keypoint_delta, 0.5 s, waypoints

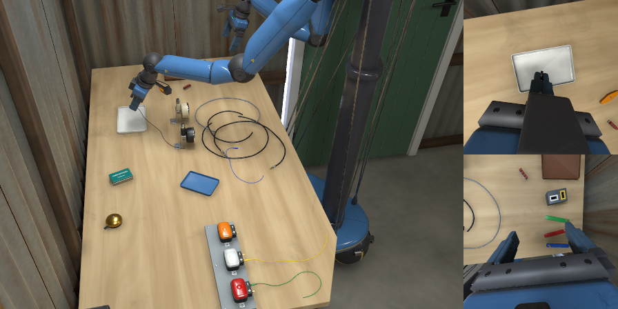R 1 887 1761, -33 94 6, -30 -17 94, 94. L -361 995 1431, -44 89 11, 19 -3 98, 4. Base. Camera 1081, 1 65 76, 100 -1 0

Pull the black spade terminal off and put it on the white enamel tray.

R500500500 L497510502499499495500499504 B500500500
